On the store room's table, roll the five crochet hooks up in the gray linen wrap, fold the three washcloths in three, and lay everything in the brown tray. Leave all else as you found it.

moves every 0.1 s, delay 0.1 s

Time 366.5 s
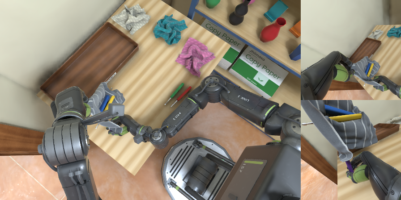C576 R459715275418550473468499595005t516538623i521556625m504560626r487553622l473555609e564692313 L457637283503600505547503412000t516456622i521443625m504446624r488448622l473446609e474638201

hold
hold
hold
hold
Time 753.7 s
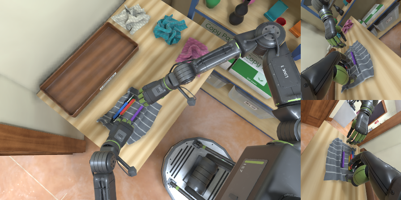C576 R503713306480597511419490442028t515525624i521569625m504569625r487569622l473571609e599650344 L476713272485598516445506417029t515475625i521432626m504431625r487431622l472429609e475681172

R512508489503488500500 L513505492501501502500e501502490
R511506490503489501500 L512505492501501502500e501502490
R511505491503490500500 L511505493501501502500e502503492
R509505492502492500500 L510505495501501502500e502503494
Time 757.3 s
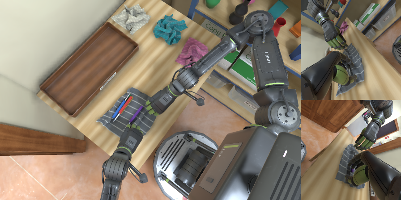C576 R509718300476596512435493424028t515525624i521569625m504569625r487569622l473571609e593653357 L483717268482597519443505418029t515475625i521432626m504431625r487431622l472429609e463683168

R501511498 L502511500
R501512498 L503512501
R501514498 L503513501
R502513498 L503513500
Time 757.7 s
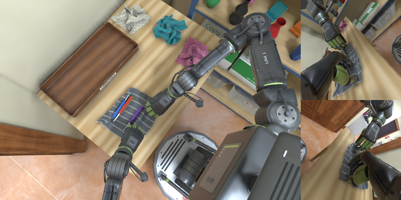C576 R509724300476596512435494424028t515525624i521569625m504569625r487569622l473571609e592656357 L484723269482597518443505418029t515475625i521432626m504431625r487431622l472429609e464685168

R502511498 L502512500
R501508499 L501509500
R501505499 L501504500
hold
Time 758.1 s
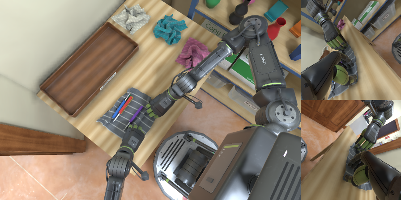C576 R509727299476596512435493424029t515525624i521569625m504569625r487569622l473571609e592658356 L484726269482597519443505418029t515475624i521432626m504431625r487431622l472429609e465687168

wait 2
Rt501503500i500498500m500499500r500494500l500494500 Lt501496499i500503499m500501499r500506500l500506500
Rt502508499i500495499m500497499 L501501499501500500500t501490498i500506499m500502499
Rt502513497i500493498m500496499 Lt502485496i500508498m500504499
R500502500499500501500t502515496i500493498m500496498r500498500 Lt502487497
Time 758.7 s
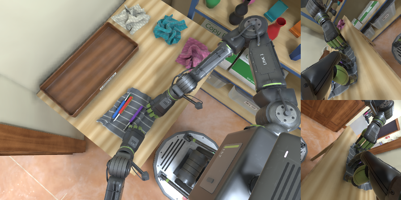C576 R509727299477596512435494424026t514526624i521567625m504568625r487565622l473566610e592659356 L484727269482596519443505418025t514473624i521434625m504432625r487435622l472433609e465687167

Rt502511497m500497499r500498500l500498500 Lt501492498i500505499m500503500r500502500l500502500
R501500500i500497500m500497500 L500500499501500500500m500502500
Rt500502500 Lt500497500i500503500m500502500r500502500l500502500
R501500500499500501500t500501500i500497500m500498500r500498500l500498500 Lt500497500i500503500m500503500r500502500l500502500
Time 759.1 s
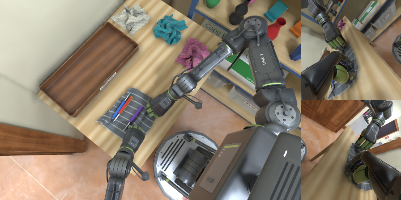C576 R509728299476596511435492424006t516541620i521561624m504563624r487562622l473563610e592659356 L484727269482596520443507418007t516460621i521440624m504436624r487438622l472436609e465687167

R501500500t500502500i500496499m500498499r500497500l500497500 L500500499500500499500r500502500l500502500
Rm500498500 L500500499501500499500t500497499i500504499m500503499r500503500l500503500
R501500500499500501500t500502500 Lt500497499i500504499r500503500l501503500
Rt500502500i500498500m500498500r500499500l500499500 Li500504499m500502500
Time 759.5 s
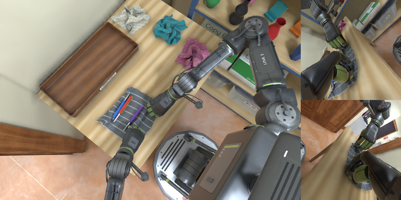C576 R509728299475596510435491424002t516542621i521558623m504561624r487559622l473561610e593659356 L484727269483596521443508418002t516457621i521442624m504439624r487441622l472439609e465687166

Rr500498500l499499500
Rt500502500i500497500m500498500l499498500 Lr500501500l500501500
Rt500503499r500498500 Lt500498500i500503500m500502500r500502500l500501500
Ri499496499m500498500r500498500l500498500 Ll500502500
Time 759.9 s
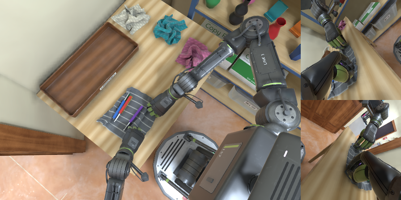C576 R509728299474596509435490424000t516543621i521557624m504559624r487557622l472560610e594659356 L484727269483596521443508418000t516456620i521444624m504441624r487443622l473441609e465687166

Rt500504499 Lt500497499
Rl500498500 Lt500496499i500504499m500502500r500502500l500502500
Ri500496499m500499500
Rt501504499r500499500
Ri500495499m500499500 Lt500496499i499505499m500501500r500501500l500502500
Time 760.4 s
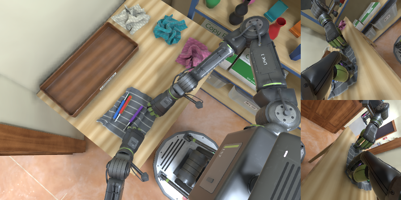C576 R509728299474596509435490424000t515544621i520557624m504557624r487555622l472557610e594659356 L484727269483596521443508418000t516455621i521445624m504443624r487446622l473443609e465687166

Rm500499500r500499500l500499500
Rt501505499m500498500r500499500 Lt501495499m500501500r500501500
Ri500495499r500499500l500499500 Li500505498m500502500r500502500l500501500
Rt501506498r500498500l500499500 Lt501494498i500506498l500501500
Ri500494499m500498500l500498500
Rt501507498i500493498r500498500 Lt501494498r500501500l500501500
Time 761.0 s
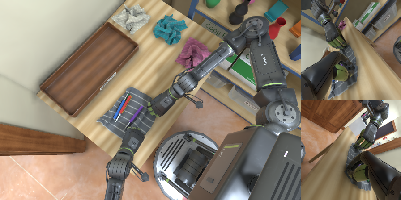C576 R509728299474596509435490424000t515544622i521556625m504555624r487553622l472555610e594659356 L484727269483596521443508418000t515455622i521446625m504446624r487448622l472446609e465687166

Lm500501500l500501500
Rm501499500l500499500 Li500507498
Rt501508497i499493497m501498499r500499500l500499500
Lt501493497m500501499r500501500l500501500
Rr500499500l500499500
Ri500492498 Lm500501499
